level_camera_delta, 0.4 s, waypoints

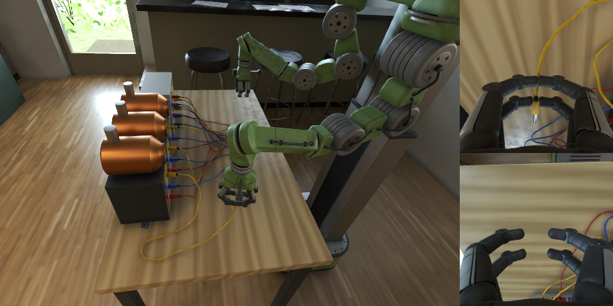R 96 572 1120, 0 100 0, 15 0 -99, 34, tips 19 -25 131, 18 25 131, -18 25 131, -18 -25 131. L 59 593 451, 0 100 3, -100 0 9, 0, tips 19 7 129, 18 -3 129, -18 -12 129, -18 11 129. Base. Camera 672, 4 66 75, 100 -6 0

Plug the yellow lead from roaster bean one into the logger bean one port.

Rt499499500i500500500m500501500r500499500 L498479555500436499500t499480485i500529474m500529477r500470477 B500500500
